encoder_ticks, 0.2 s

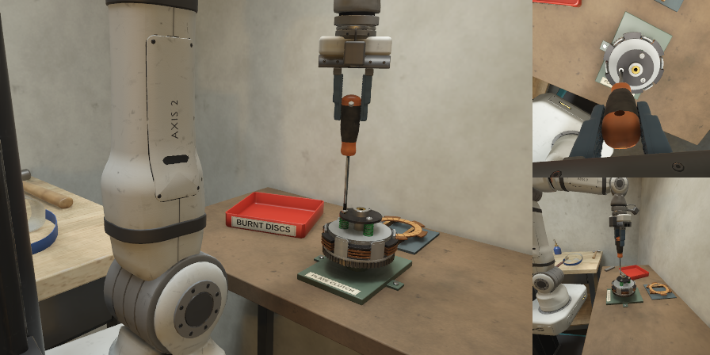R joints -8 -5 101 0 84 -32, 430 52 291, 0 0 -100, 65 -76 0, 31. Torso joints 392. Camera -158 -445 384, 61 75 -26, 78 -63 2
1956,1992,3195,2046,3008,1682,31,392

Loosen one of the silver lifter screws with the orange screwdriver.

1958,1994,3198,2047,3003,1306,0,392
